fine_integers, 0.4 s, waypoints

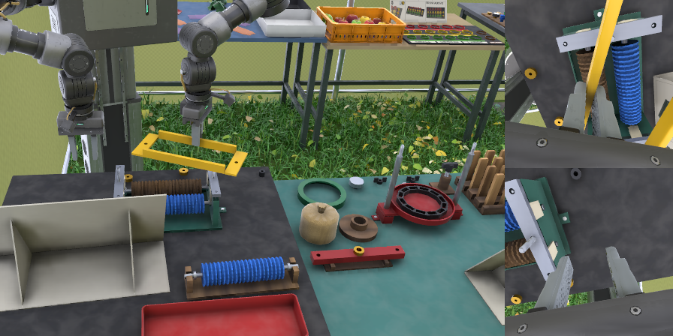R 413 -198 198, 0 0 -100, -31 -95 0, 40. L 488 94 224, 0 0 -100, 74 -68 0, 9. Base. Camera 1657 -413 957, -72 43 -54, 47 88 7
41315,-19832,19795,-31008,4958,30,4048,48767,9390,22367,-28748,-12659,70,926,0,0,0

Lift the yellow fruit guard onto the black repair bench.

41268,-19844,19748,-31044,4860,71,4048,53129,18154,21588,-30955,-5465,-143,0,-2,1,10
